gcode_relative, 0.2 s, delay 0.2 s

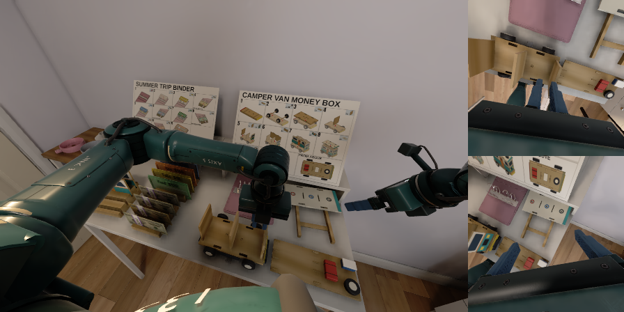R 474 -236 201, 40 31 -86, 61 -79 -1, 110. L 360 24 148, 2 1 -100, 6 -100 -1, 16. Base. Head 16 39. Camera 112 23 567, 75 22 -62, 28 -96 0

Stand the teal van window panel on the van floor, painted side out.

T2 G91 G1 X6.6 Y45.3 Z2.0 A0.4 B-2.7 C7.5 S15.7
